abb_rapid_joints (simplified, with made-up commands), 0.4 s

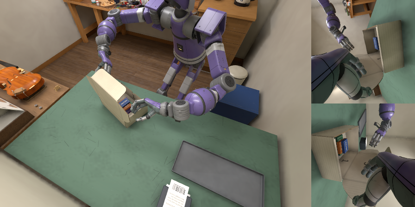R joints 95 65 -74 107 95 -21 -82, 605 -176 169, 85 9 -53, -6 99 8, 57, tips 15 11 124, 21 83 125, 4 83 125, -13 84 121. L joints 82 48 -47 76 124 -55 -139, 652 181 161, 81 -41 -42, 44 90 -2, 34, tips 15 -23 124, 21 -72 125, 4 -71 126, -13 -72 121. Torso joints 402. Base. Camera 870 491 747, -45 -39 -80, -66 75 0
T_ROB_R: MoveAbsJ [95.4,65.3,-73.6,107.2,94.9,-20.8,-82.3], v10, fine, tool0;
T_ROB_R: g_MoveTo 57.1;
T_ROB_R: Set_thumb [15.2,10.8,124.0];
T_ROB_R: Set_index [20.7,83.0,125.2];
T_ROB_R: Set_middle [3.9,82.8,124.7];
T_ROB_R: Set_ring [-12.9,83.7,121.5];
T_ROB_L: MoveAbsJ [82.4,48.1,-46.6,76.1,124.2,-55.0,-139.0], v10, fine, tool0;
T_ROB_L: g_MoveTo 33.6;
T_ROB_L: Set_thumb [15.5,-22.8,123.9];
T_ROB_L: Set_index [21.2,-71.7,125.5];
T_ROB_L: Set_middle [4.0,-71.1,125.5];
T_ROB_L: Set_ring [-12.6,-72.0,121.3];
Set_torso [402.0];
Set_base [0.0,0.0,0.0];

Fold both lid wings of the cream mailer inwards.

T_ROB_R: MoveAbsJ [84.8,60.1,-59.7,94.6,124.0,-33.2,-126.6], v150, fine, tool0;
T_ROB_R: g_MoveTo 56.6;
T_ROB_R: Set_thumb [15.3,10.8,124.0];
T_ROB_R: Set_index [20.6,82.4,125.2];
T_ROB_R: Set_middle [3.9,82.9,124.6];
T_ROB_R: Set_ring [-12.2,83.0,121.5];
T_ROB_L: MoveAbsJ [82.4,48.1,-46.6,76.2,124.2,-55.0,-139.0], v10, fine, tool0;
T_ROB_L: g_MoveTo 34.0;
T_ROB_L: Set_thumb [15.6,-22.6,124.0];
T_ROB_L: Set_index [21.2,-71.5,125.5];
T_ROB_L: Set_middle [4.0,-71.4,125.7];
T_ROB_L: Set_ring [-12.6,-72.0,121.2];
Set_base [0.1,0.0,0.0];
